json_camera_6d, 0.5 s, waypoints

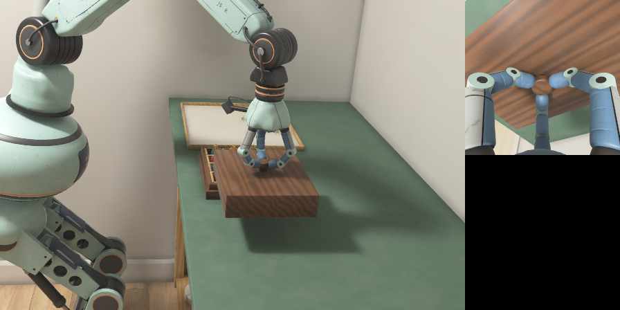R 66 22 1333, -6 92 38, 79 -19 58, 22, tips 0 -19 133, 16 9 133, -16 9 133. Base. Camera 660, 7 -92 -38
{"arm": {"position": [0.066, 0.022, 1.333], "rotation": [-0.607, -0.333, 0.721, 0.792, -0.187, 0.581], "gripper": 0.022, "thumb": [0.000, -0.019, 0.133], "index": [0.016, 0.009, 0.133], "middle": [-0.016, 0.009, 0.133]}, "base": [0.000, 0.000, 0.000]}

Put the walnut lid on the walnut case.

{"arm": {"position": [0.029, -0.055, 1.510], "rotation": [-0.607, -0.339, 0.719, 0.792, -0.187, 0.581], "gripper": 0.007, "thumb": [0.000, -0.004, 0.122], "index": [-0.006, -0.003, 0.115], "middle": [0.006, -0.003, 0.114]}, "base": [0.000, 0.000, 0.000]}
